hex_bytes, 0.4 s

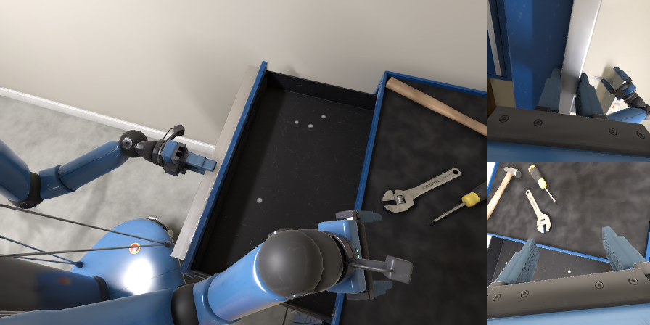R 185 560 101, 68 71 19, 6 20 -98, 94. L -123 784 355, 95 5 -32, 4 -100 -1, 25. Camera 1700, -5 90 43, 100 5 0

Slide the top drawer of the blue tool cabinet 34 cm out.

7FF7FF80080080080000080480180680F80980657E
